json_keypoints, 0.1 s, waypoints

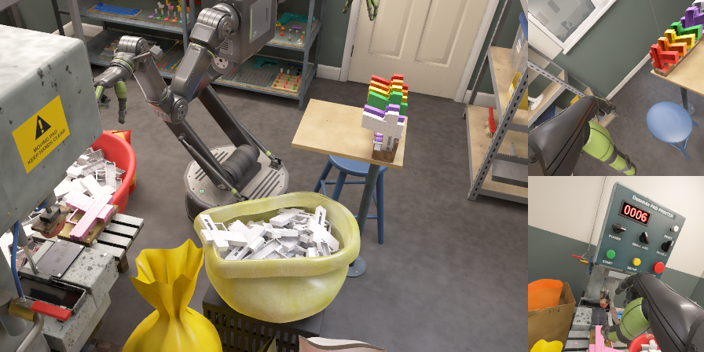R 102 -795 303, 35 -52 -78, -13 -85 51, 41, tips 15 8 124, 16 85 125, 6 44 74, -10 40 66, -21 39 59. L 364 338 262, 0 0 -100, -100 0 0, 96, tips 15 12 123, 21 -106 124, 4 -106 125, -13 -107 122, -28 -104 102. Base. Camera 899 -1493 975, -34 68 -65, 88 48 4
{"right": {"points": [60.3, -732.1, 396.0, 106.4, -768.6, 287.0, 98.3, -820.7, 318.2], "thumb": [15.0, 8.1, 124.2], "index": [15.5, 84.8, 125.2], "middle": [6.2, 43.8, 74.1], "ring": [-9.8, 40.3, 65.9], "little": [-21.4, 39.4, 59.4]}, "left": {"points": [363.9, 338.3, 382.2, 306.0, 338.4, 262.2, 422.0, 338.5, 262.3], "thumb": [15.1, 12.0, 123.1], "index": [21.1, -105.7, 124.2], "middle": [4.0, -106.2, 125.3], "ring": [-12.5, -106.9, 121.5], "little": [-28.1, -104.4, 102.2]}, "base": [0.0, 0.0, 0.000]}

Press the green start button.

{"right": {"points": [77.7, -736.6, 439.3, 142.3, -784.9, 345.4, 129.3, -832.6, 380.7], "thumb": [15.1, 7.8, 124.3], "index": [15.7, 84.1, 125.2], "middle": [6.2, 43.8, 72.5], "ring": [-9.8, 40.2, 65.0], "little": [-21.1, 39.3, 58.8]}, "left": {"points": [363.9, 338.5, 382.3, 305.7, 338.5, 262.3, 421.7, 338.6, 262.2]}, "base": [0.1, -0.1, 0.000]}
